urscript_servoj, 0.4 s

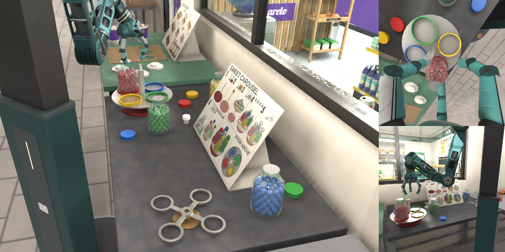R joints -26 6 122 -40 -109 -127, 396 78 245, 0 1 -100, -69 73 0, 73, tips 0 -44 152, 39 23 152, -39 23 152. Torso joints 823. Base. Camera -659 -889 706, 74 47 -49, 54 -84 1
servoj([-0.4485, 0.1002, 2.1351, -0.6969, -1.8950, -2.2246])
rq_move(129)
set_thumb([0.000, -0.044, 0.152])
set_index([0.039, 0.023, 0.152])
set_middle([-0.039, 0.023, 0.152])
set_torso([0.823])
set_base([0.000, 0.000, 0.0000])

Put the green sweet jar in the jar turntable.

servoj([-0.2056, -0.0953, 2.2569, -0.7013, -1.8511, -2.1617])
rq_move(127)
set_thumb([0.000, -0.045, 0.152])
set_index([0.040, 0.023, 0.152])
set_middle([-0.040, 0.023, 0.152])
set_base([0.000, 0.000, 0.0003])
